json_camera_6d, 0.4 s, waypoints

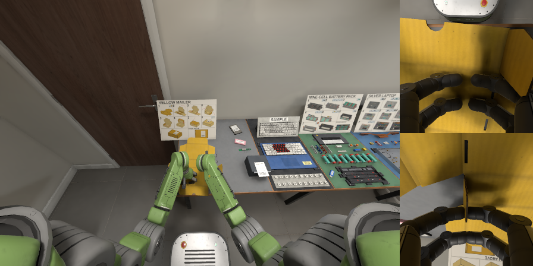R 52 164 863, 9 10 99, -99 6 9, 0, tips 19 -7 129, 18 6 130, -18 5 129, -18 -5 129. L -74 295 821, 8 66 75, -100 7 5, 10, tips 18 13 130, 18 -13 130, -18 -13 130, -18 11 130. Base. Camera 811, 0 -66 -75
{"right": {"position": [0.052, 0.164, 0.863], "rotation": [0.046, 0.993, -0.108, -0.994, 0.056, 0.089], "gripper": 0.000, "thumb": [0.019, -0.007, 0.129], "index": [0.018, 0.006, 0.130], "middle": [-0.018, 0.005, 0.129], "ring": [-0.018, -0.005, 0.129]}, "left": {"position": [-0.074, 0.295, 0.821], "rotation": [0.020, 0.749, -0.662, -0.996, 0.071, 0.050], "gripper": 0.010, "thumb": [0.018, 0.013, 0.130], "index": [0.018, -0.013, 0.130], "middle": [-0.018, -0.013, 0.130], "ring": [-0.018, 0.011, 0.130]}, "base": [0.000, 0.000, 0.000]}

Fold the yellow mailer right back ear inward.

{"right": {"position": [0.047, 0.184, 0.844], "rotation": [0.080, 0.994, -0.072, -0.995, 0.084, 0.055], "gripper": 0.000, "thumb": [0.018, 0.011, 0.115], "index": [0.018, -0.023, 0.105], "middle": [-0.018, -0.022, 0.106], "ring": [-0.018, 0.023, 0.105]}, "left": {"position": [-0.074, 0.300, 0.826], "rotation": [0.019, 0.747, -0.665, -0.996, 0.073, 0.053], "gripper": 0.013, "thumb": [0.018, 0.015, 0.134], "index": [0.018, -0.013, 0.130], "middle": [-0.018, -0.012, 0.130], "ring": [-0.018, 0.017, 0.134]}, "base": [0.000, 0.000, 0.000]}
